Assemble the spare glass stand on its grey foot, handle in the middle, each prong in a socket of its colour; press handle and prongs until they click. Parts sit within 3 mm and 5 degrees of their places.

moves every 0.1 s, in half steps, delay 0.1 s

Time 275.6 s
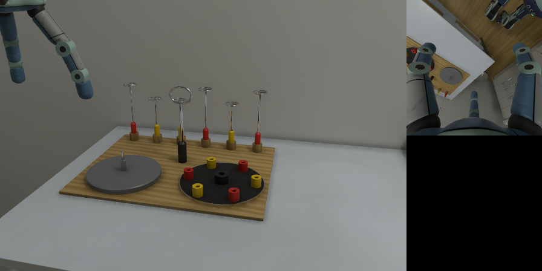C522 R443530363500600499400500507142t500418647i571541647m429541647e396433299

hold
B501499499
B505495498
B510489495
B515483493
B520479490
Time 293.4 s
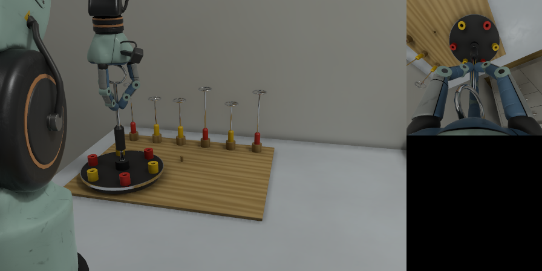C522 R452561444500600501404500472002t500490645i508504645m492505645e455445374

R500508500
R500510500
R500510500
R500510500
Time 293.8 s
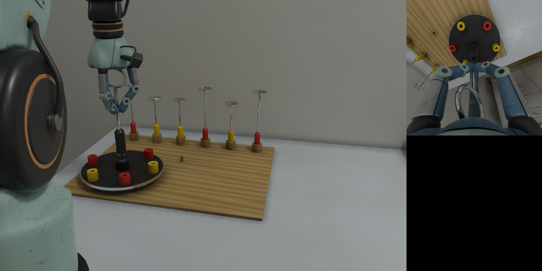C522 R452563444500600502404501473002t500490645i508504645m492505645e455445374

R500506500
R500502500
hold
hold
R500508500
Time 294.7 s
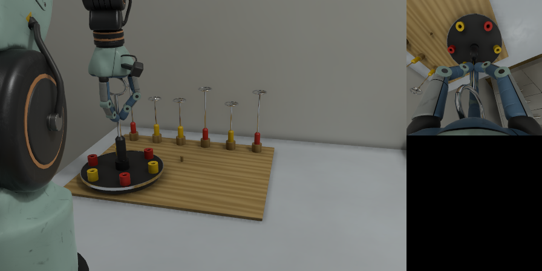C522 R452567444500600502404501473002t500490645i507504645m492504645e455447377

R500522498
R500524498
R500526500i491495495m511495495
hold
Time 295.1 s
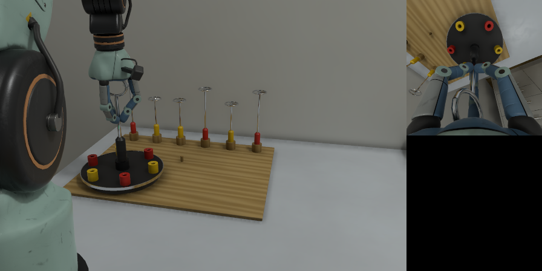C522 R452569444500600503404501473002t500490645i506504644m492504644e455447378

hold
R500514498t500507497i493495496m509495495
R500504498t500504498i496497498m506497497
R500500498t500501499i498499499m502499499
R500494498t500499500i501500500m499500500
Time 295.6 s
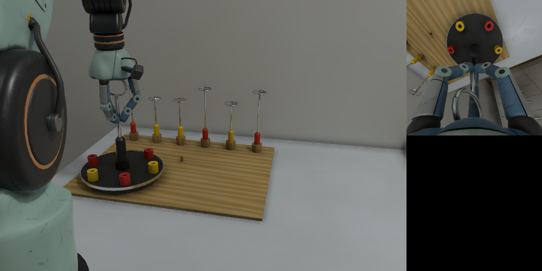C522 R452568444500600502404501473003t500489645i506505644m491505645e455447378

R500490498t500497500i502501500m498501500
R500484498t500496500i504502500m497502500
R500472498t500482500i516509501m484509500
R500456500t500482501i518510502m483510501
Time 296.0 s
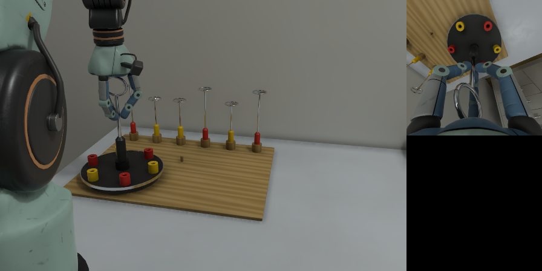C522 R452566444500600502404501473010t500485645i509506644m488506645e455446376

R500432500i515508502
R500414500i509504501
R502412502
R503420507
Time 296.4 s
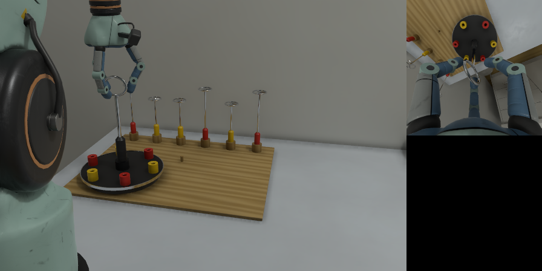C522 R452552444500600502404501473045t500469646i525515646m473515646e455442369

R508436523
R514456540498502500500
R520480563
R525502581498502500500
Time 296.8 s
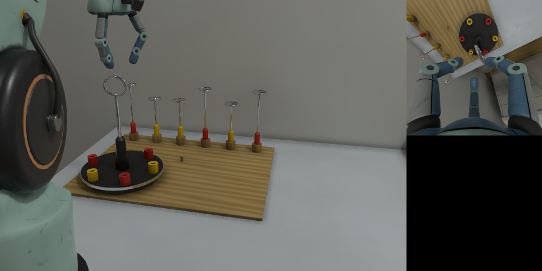C522 R454537451500600502403500474047t500468646i527516646m472516646e455441367

R530522592
R528536594500502500500
R528548592
R525554589
